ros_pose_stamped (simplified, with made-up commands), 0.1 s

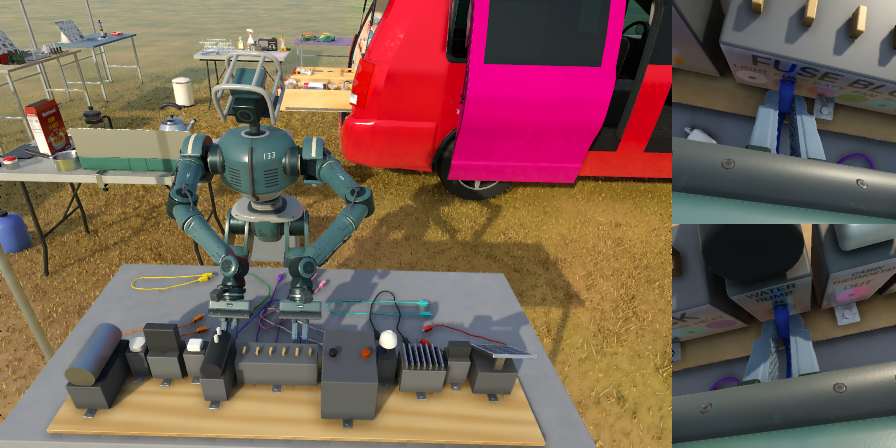R 697 22 52, 65 -2 -76, -2 -100 1, 12. L 695 210 52, 64 0 -76, 0 -100 0, 12. Base. Camera 1444 299 894, -85 0 -52, -1 100 2
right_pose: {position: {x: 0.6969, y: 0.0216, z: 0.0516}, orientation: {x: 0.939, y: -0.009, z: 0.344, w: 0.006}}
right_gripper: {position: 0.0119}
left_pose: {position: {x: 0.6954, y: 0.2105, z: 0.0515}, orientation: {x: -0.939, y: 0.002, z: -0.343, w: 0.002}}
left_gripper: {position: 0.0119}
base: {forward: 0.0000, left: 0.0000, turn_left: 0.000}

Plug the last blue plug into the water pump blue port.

right_pose: {position: {x: 0.7031, y: 0.0212, z: 0.0494}, orientation: {x: 0.935, y: -0.009, z: 0.355, w: 0.004}}
right_gripper: {position: 0.0000}
left_pose: {position: {x: 0.7014, y: 0.2130, z: 0.0513}, orientation: {x: -0.935, y: 0.003, z: -0.354, w: 0.001}}
left_gripper: {position: 0.0000}
